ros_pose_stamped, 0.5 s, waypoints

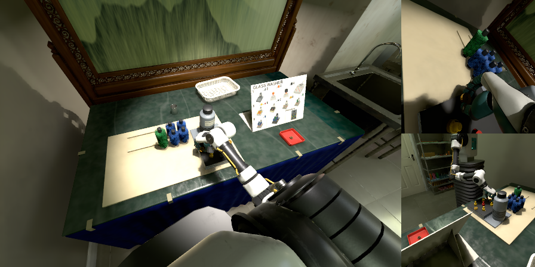R 453 -297 72, 2 -2 -100, 87 49 1, 19, tips 15 29 124, 24 63 125, 6 64 125, -10 43 56, -22 42 51. Base. Head -32 49. Camera 64 -44 745, 55 -34 -76, -52 -85 1
pose: {position: {x: 0.4532, y: -0.2969, z: 0.0717}, orientation: {x: 0.506, y: 0.863, z: -0.003, w: 0.012}}
gripper: {position: 0.0194}
thumb: {thumb_x: 0.0150, thumb_y: 0.0293, thumb_z: 0.1237}
index: {index_x: 0.0238, index_y: 0.0634, index_z: 0.1251}
middle: {middle_x: 0.0065, middle_y: 0.0640, middle_z: 0.1254}
ring: {ring_x: -0.0102, ring_y: 0.0434, ring_z: 0.0557}
little: {little_x: -0.0221, little_y: 0.0422, little_z: 0.0508}
base: {forward: 0.0000, left: 0.0000, turn_left: 0.000}
head: {pan: -0.550, tilt: 0.851}

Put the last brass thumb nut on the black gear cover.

pose: {position: {x: 0.4527, y: -0.2971, z: 0.0717}, orientation: {x: 0.504, y: 0.863, z: -0.005, w: 0.013}}
gripper: {position: 0.0450}
thumb: {thumb_x: 0.0148, thumb_y: 0.0178, thumb_z: 0.1240}
index: {index_x: 0.0231, index_y: 0.0782, index_z: 0.1244}
middle: {middle_x: 0.0066, middle_y: 0.0788, middle_z: 0.1248}
ring: {ring_x: -0.0102, ring_y: 0.0394, ring_z: 0.0597}
little: {little_x: -0.0211, little_y: 0.0402, little_z: 0.0558}
base: {forward: -0.0002, left: -0.0001, turn_left: 0.000}
head: {pan: -0.548, tilt: 0.850}
